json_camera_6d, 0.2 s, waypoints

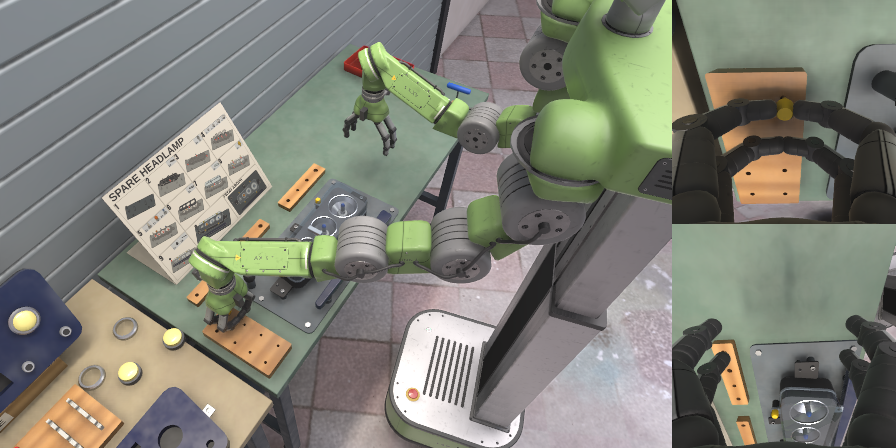R 96 -245 1406, -1 62 79, 83 44 -34, 114, tips 19 -65 147, 18 65 147, -18 65 147, -18 -65 146. L -246 222 1176, 0 61 79, 57 -65 50, 11, tips 19 14 130, 18 -13 130, -18 -6 129, -18 6 129. Base. Camera 1094, 0 -61 -79
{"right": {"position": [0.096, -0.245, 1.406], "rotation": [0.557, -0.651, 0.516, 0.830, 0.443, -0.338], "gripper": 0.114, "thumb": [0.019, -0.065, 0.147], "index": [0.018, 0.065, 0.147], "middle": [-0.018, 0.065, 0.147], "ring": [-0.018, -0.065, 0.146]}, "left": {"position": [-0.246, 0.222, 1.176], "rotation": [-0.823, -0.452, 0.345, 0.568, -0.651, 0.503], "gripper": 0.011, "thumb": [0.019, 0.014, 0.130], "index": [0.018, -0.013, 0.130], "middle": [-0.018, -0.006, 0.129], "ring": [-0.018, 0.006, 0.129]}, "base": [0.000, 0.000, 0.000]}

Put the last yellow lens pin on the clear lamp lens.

{"right": {"position": [0.096, -0.245, 1.405], "rotation": [0.557, -0.650, 0.517, 0.830, 0.443, -0.338], "gripper": 0.114, "thumb": [0.019, -0.066, 0.147], "index": [0.018, 0.065, 0.147], "middle": [-0.018, 0.065, 0.147], "ring": [-0.018, -0.065, 0.146]}, "left": {"position": [-0.246, 0.203, 1.152], "rotation": [-0.823, -0.451, 0.345, 0.568, -0.651, 0.503], "gripper": 0.000, "thumb": [0.019, 0.007, 0.126], "index": [0.018, -0.001, 0.124], "middle": [-0.018, 0.002, 0.124], "ring": [-0.018, -0.003, 0.124]}, "base": [0.000, 0.000, 0.000]}
